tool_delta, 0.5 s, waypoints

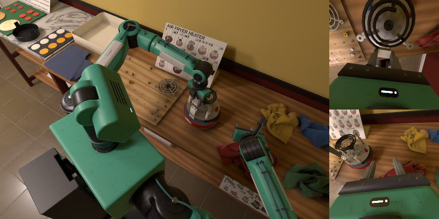R 358 787 465, 23 59 77, 96 0 -29, 52. L 168 835 648, 0 100 0, 61 0 -80, 35. Base. Camera 1887, 1 81 58, 100 -1 0

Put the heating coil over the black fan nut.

R500500500500500500500 L499500507500500501490 B500500500
